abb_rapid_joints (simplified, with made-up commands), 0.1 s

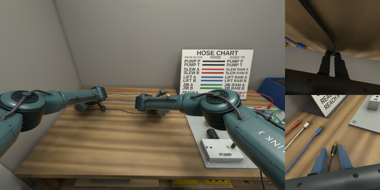R joints 85 -2 -120 51 52 -84 -63, 652 -129 895, 53 -63 -57, -76 -65 0, 27. L joints 85 17 -121 45 55 -80 -66, 660 367 899, 26 78 -57, -95 32 1, 11. Torso joints 401. Base. Head 0 34. Camera 117 0 1347, 83 0 -56, 0 -100 0
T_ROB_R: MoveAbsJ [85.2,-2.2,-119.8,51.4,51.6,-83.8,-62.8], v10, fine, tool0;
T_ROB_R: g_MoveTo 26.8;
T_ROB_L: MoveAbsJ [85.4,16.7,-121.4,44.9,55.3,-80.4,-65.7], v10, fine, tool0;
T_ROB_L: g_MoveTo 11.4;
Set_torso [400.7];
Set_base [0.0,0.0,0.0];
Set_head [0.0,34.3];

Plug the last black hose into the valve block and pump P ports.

T_ROB_R: MoveAbsJ [84.9,-2.4,-119.8,50.9,51.8,-83.5,-63.2], v30, fine, tool0;
T_ROB_R: g_MoveTo 27.0;
T_ROB_L: MoveAbsJ [85.5,16.4,-121.2,44.6,55.4,-80.5,-66.0], v40, fine, tool0;
T_ROB_L: g_MoveTo 0.0;
